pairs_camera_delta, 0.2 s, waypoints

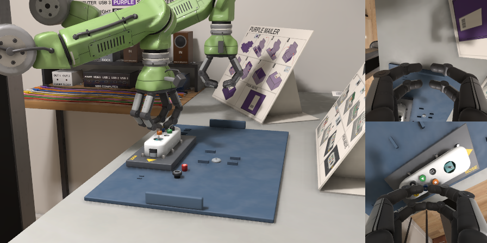R -59 17 1021, 1 97 25, -72 18 -68, 6, tips 19 -11 131, 18 10 132, -18 6 129, -18 -6 129. L 107 -95 1245, 1 97 25, 100 2 -10, 14, tips 19 15 131, 18 -15 131, -18 -14 131, -18 14 130. Base. Camera 331, -1 -97 -25

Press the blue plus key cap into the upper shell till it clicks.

R: position x=+0 y=+0 z=+0 rotation rx=+0.0 ry=+0.0 rz=+0.1 grip=-6 thumb thumb_x=+0 thumb_y=+8 thumb_z=-5 index index_x=+0 index_y=-11 index_z=-7 middle middle_x=+0 middle_y=-8 middle_z=-4 ring ring_x=+0 ring_y=+8 ring_z=-4 | L: position x=+0 y=+0 z=+0 thumb thumb_x=+0 thumb_y=+0 thumb_z=+0 index index_x=+0 index_y=+0 index_z=+0 middle middle_x=+0 middle_y=+0 middle_z=+0 ring ring_x=+0 ring_y=+1 ring_z=+0 | base forward=+0 left=+0 turn_left=+0.0
